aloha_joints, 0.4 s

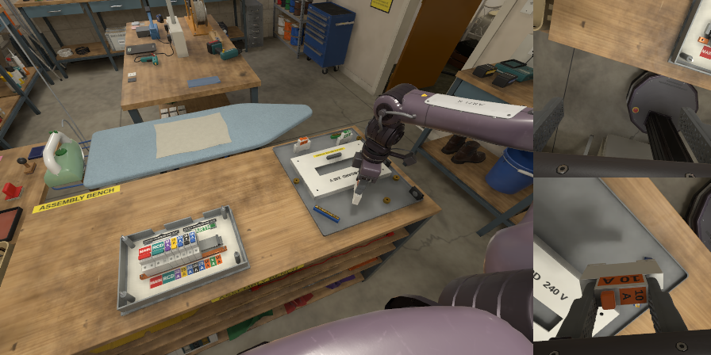R joints 104 71 -122 87 -72 6 55, 457 -466 1031, 0 0 -100, -77 64 1, 44. L joints 4 128 -7 117 -69 32 132, 367 430 1220, 0 0 -100, 22 -98 0, 110. Torso joints 884. Base. Head -21 49. Camera 129 -28 1592, 61 -23 -75, -35 -94 0
[0.077, 2.234, -0.127, 2.042, -1.207, 0.567, 2.299, 1.00, 1.820, 1.237, -2.127, 1.513, -1.255, 0.101, 0.958, 0.40, 0.884, 0.000, 0.000, 0.000, -0.359, 0.850]

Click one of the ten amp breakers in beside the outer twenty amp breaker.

[0.085, 2.234, -0.131, 2.046, -1.208, 0.566, 2.299, 1.00, 1.822, 1.241, -2.127, 1.517, -1.256, 0.099, 0.958, 0.31, 0.884, -0.010, -0.013, 0.086, -0.359, 0.850]
